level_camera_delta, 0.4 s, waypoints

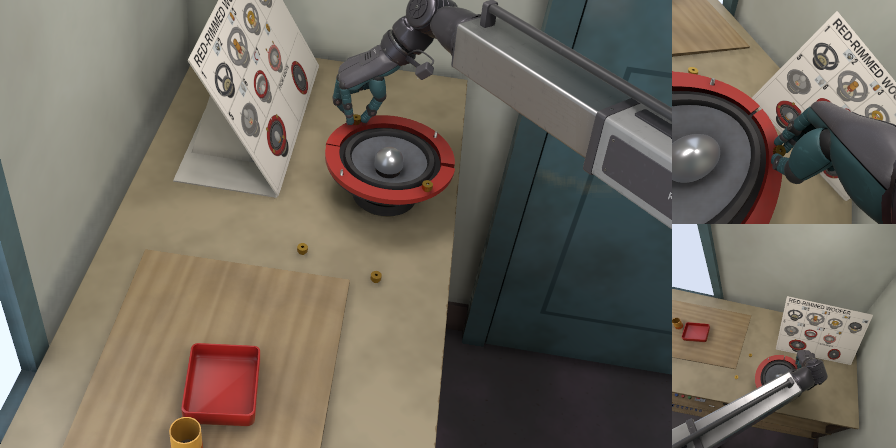R 100 944 1253, 1 100 1, -100 1 -3, 10, tips 15 34 122, 23 60 122, 6 59 123, -8 29 65, -17 31 57. Base. Camera 1059, 5 70 72, 100 -7 0

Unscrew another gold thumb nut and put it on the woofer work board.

R500500500498457500501t500499500i500501500m500501500r500499500l500500499 B500500500
